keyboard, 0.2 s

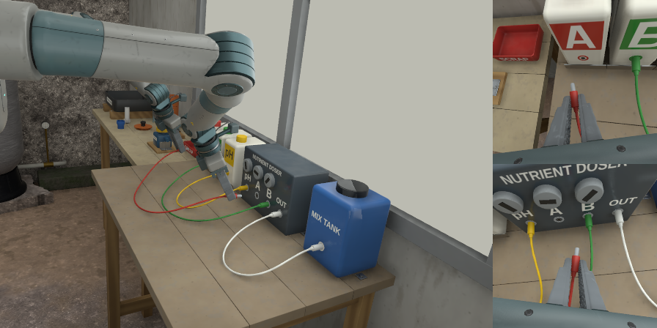R -2 501 1104, 39 88 27, 28 16 -95, 13. L -211 505 1503, 29 87 39, 67 10 -74, 13. Base. Camera 591, 3 34 94, 100 -9 0

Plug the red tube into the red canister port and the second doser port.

R> d21 f14 w25 i1 q7 x13 L> d18 f11 w11 e7 j1 x13
